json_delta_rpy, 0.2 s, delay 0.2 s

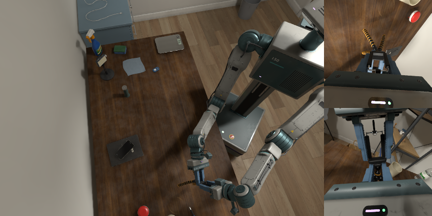R 798 -100 210, 73 58 -35, 67 -54 51, 19. L 798 -76 235, 10 -61 -79, 72 -50 48, 42. Camera 951 -228 1264, -35 -23 -91, -54 84 -1

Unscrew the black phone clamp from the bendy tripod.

{"right": {"grip": 0.00}, "left": {"position": {"x": -0.7, "y": 0.8, "z": 1.1}, "rotation": {"roll": -0.4, "pitch": 14.0, "yaw": 17.5}, "grip": 0.29}}
